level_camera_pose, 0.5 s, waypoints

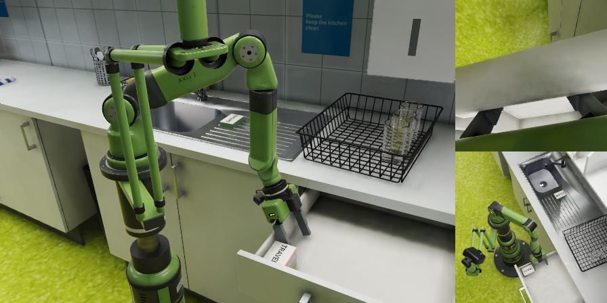R 142 684 813, 35 90 -24, 53 3 85, 90. Camera 1408, -3 45 89, 100 6 0
R535671453535590476553503585090

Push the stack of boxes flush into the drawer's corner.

R534671451535590475553503585090
